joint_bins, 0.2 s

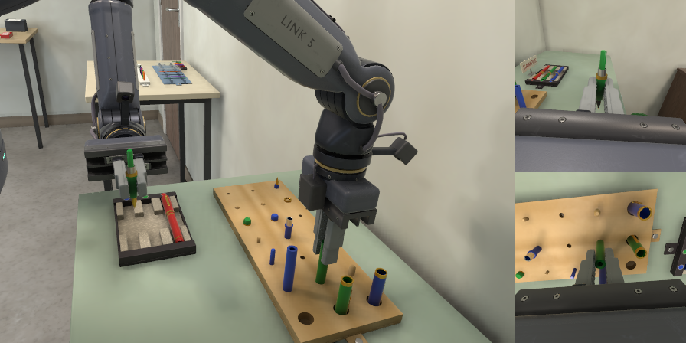R joints 7 59 -4 63 -20 57 2, 610 -292 55, 0 0 -100, -1 -100 0, 13. L joints -15 73 5 107 106 65 -1, 370 -197 135, 0 -100 0, -100 0 -1, 10. Torso joints 542. Base. Camera 347 -657 374, 35 83 -43, 93 -36 6

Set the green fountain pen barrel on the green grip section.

127 126 128 128 128 130 128 1 128 128 128 128 128 128 128 0 128 128 128 128
